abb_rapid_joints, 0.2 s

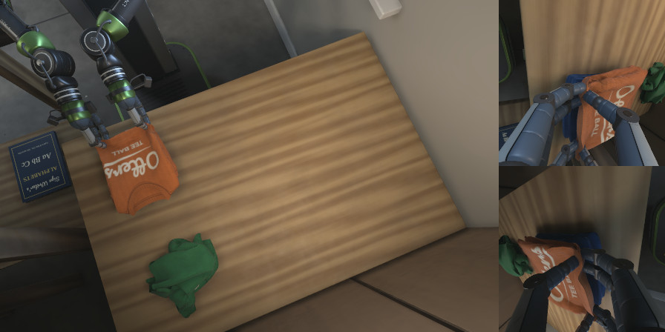R joints -21 -31 111 -67 -27 -102, 408 -171 69, 50 0 -87, -86 13 -50, 0, tips 0 -11 145, 12 6 146, -12 6 146. L joints -59 -11 96 -70 -59 -97, 409 -42 69, 50 0 -86, 86 -2 50, 0, tips 0 9 144, 12 -2 146, -12 -4 146. Torso joints 727. Base. Camera 823 110 973, -18 8 -98, 43 90 0
T_ROB_R: MoveAbsJ [-21.2,-31.3,110.5,-66.8,-27.0,-102.4], vmax, fine, tool0;
T_ROB_R: g_MoveTo 0.2;
T_ROB_R: Set_thumb [0.0,-11.4,144.7];
T_ROB_R: Set_index [11.5,5.9,146.0];
T_ROB_R: Set_middle [-11.5,6.0,145.6];
T_ROB_L: MoveAbsJ [-59.4,-10.9,96.0,-70.0,-58.9,-97.0], vmax, fine, tool0;
T_ROB_L: g_MoveTo 0.0;
T_ROB_L: Set_thumb [0.0,9.4,144.2];
T_ROB_L: Set_index [11.5,-2.3,145.7];
T_ROB_L: Set_middle [-11.5,-4.3,146.1];
Set_torso [726.8];
Set_base [0.0,0.0,0.0];

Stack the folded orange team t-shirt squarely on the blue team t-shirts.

T_ROB_R: MoveAbsJ [-21.0,-31.3,110.4,-66.8,-26.9,-102.4], vmax, fine, tool0;
T_ROB_R: g_MoveTo 0.0;
T_ROB_R: Set_thumb [0.0,10.7,133.1];
T_ROB_R: Set_index [11.5,-10.5,137.5];
T_ROB_R: Set_middle [-11.5,-10.5,137.6];
T_ROB_L: MoveAbsJ [-59.4,-10.9,95.9,-69.9,-58.8,-96.9], vmax, fine, tool0;
T_ROB_L: Set_thumb [0.0,-11.8,132.4];
T_ROB_L: Set_index [11.5,14.0,136.9];
T_ROB_L: Set_middle [-11.5,12.9,136.7];
Set_base [0.0,0.1,0.0];
